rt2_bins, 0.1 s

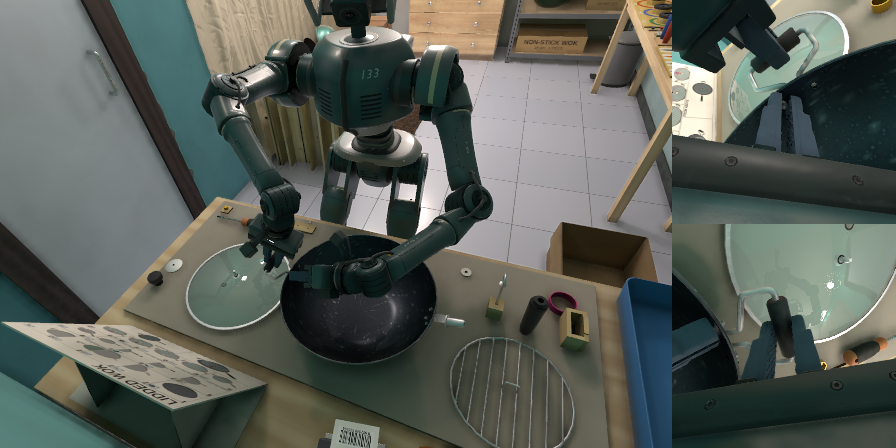R 528 -49 111, 0 -32 -95, 1 -95 32, 17. L 544 21 96, -2 -92 -39, -64 31 -70, 7. Base. Camera 951 367 748, -63 -35 -69, -39 91 -10

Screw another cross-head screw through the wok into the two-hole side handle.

0 128 128 128 128 128 128 255 128 128 127 133 94 109 243 128 128 128
